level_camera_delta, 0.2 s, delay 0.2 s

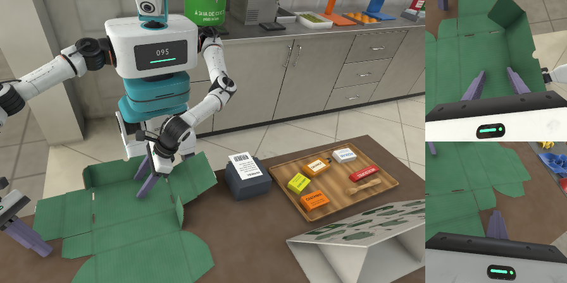R -394 678 300, 65 71 -27, -17 -21 -96, 0. L -198 682 525, -49 86 -13, -33 -4 94, 62. Base. Camera 1502, 4 67 74, 100 -6 0

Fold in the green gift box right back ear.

R502501496501499500501 L499509504504500500499 B500500500
